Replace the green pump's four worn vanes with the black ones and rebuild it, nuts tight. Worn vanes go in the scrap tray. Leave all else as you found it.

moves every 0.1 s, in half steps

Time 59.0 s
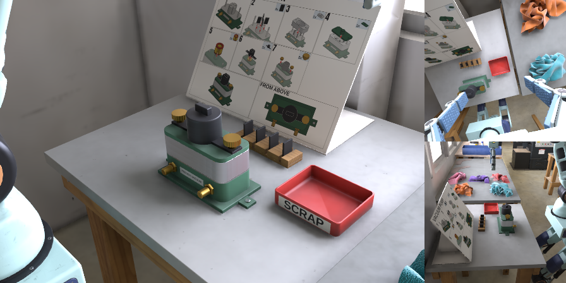C531 R532542413500600500568500427138e451488383

hold
R500500500500504500500
R497500501500512500500
R489500502500532500500
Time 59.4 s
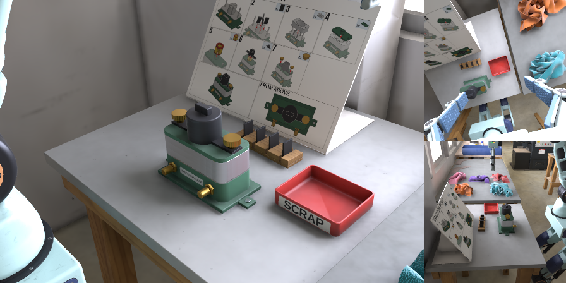C531 R532542413500600500562500422138e450488383

R480500506500560500500
R473500509500584500500
R468500508500600500460
R464500507500608500460
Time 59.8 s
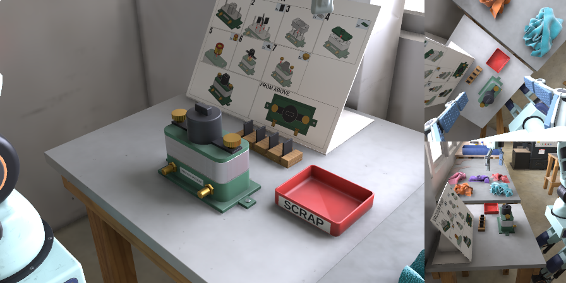C531 R525542415501600500501500400135e445486383

R464498507500608500460
R466502509502610501460
R466508509502612501460
R466528509500610500460
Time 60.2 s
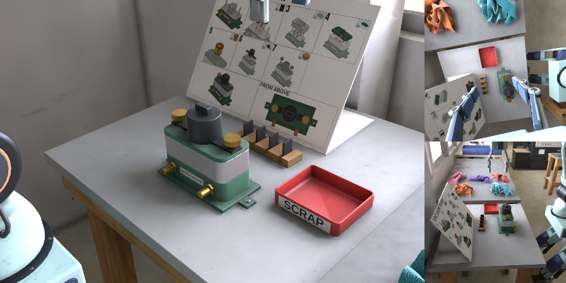C531 R518544417501600500426501433083e439484380

R466554509499610502460
R466576509499610502460
R466586509500610500474
R467586507500604500500
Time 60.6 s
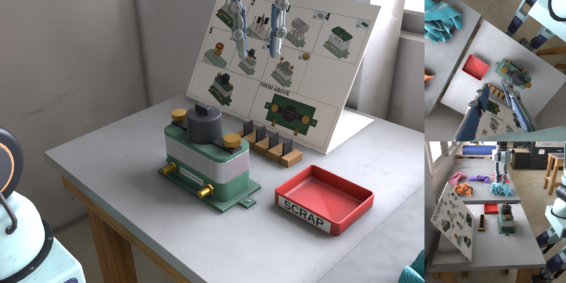C531 R510561419500600500400500509035e433483378

R470586506500596500500
R475576505500578500500
R483562503501552498500
R492542502501530498500
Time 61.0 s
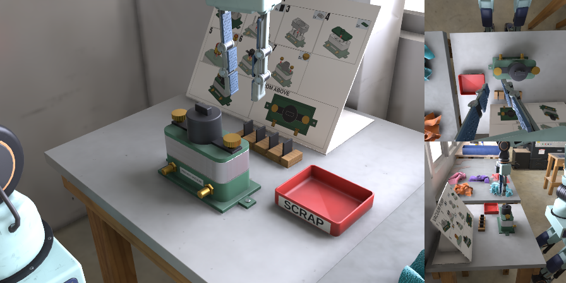C531 R506576420500600500418500557035e432482378

R496520499500512500500
R498508499
hold
hold
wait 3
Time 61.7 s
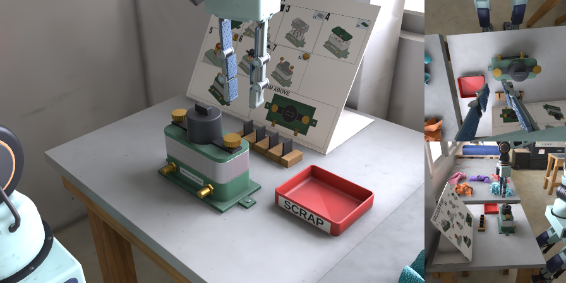C531 R505578420500600500419500559035e432482378

hold
R496500499500492500500
R492500497500480500500
R487500494502470501500
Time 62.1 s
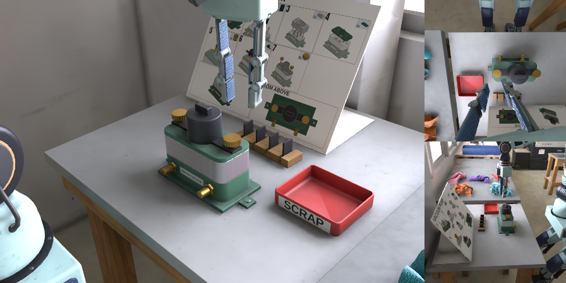C531 R504578419500600500415500553035e432482377

R484500492502462501500
R481504492500458500500
R484508495500462500500
R488524497500474500500
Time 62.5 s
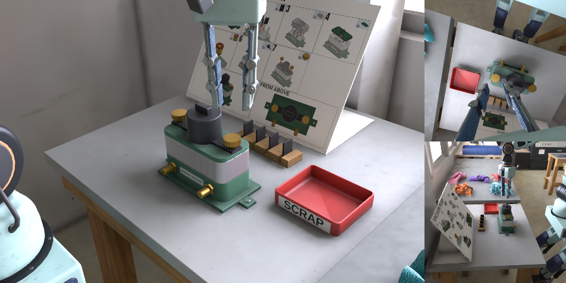C531 R501580418500600500403500524035e430482374

R495540497500486500500
R498550499
R500552500
R500546500
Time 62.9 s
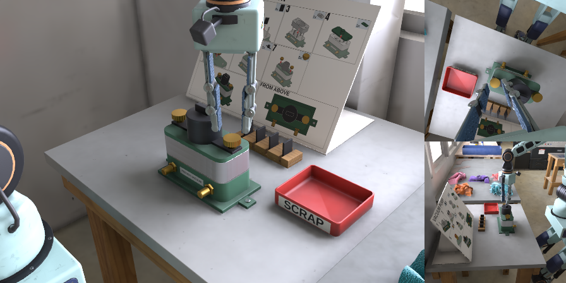C531 R500590418500600500402500520035e432482377

R500538500
R500524500
R500512500500500500483
hold
